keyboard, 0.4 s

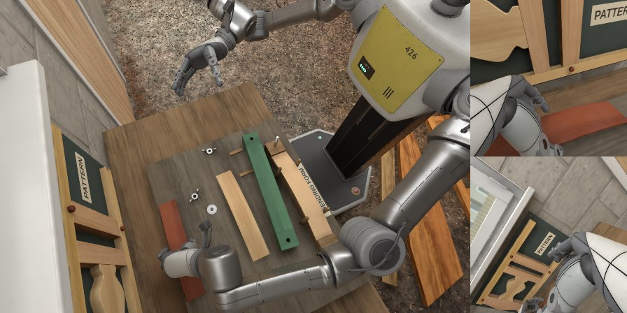R -105 501 451, -5 10 -99, -96 28 7, 104, tips 9 -10 133, 25 112 135, 7 113 135, -11 113 131. L -174 761 72, -17 89 42, 92 0 39, 38, tips 12 -13 134, 16 -88 135, 7 -47 80, -11 -43 71. Base. Camera 835, -1 90 43, 100 1 0

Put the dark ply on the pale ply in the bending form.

L> f8 x20 thumb -1 -2 0 index 0 5 0 middle 0 0 -2
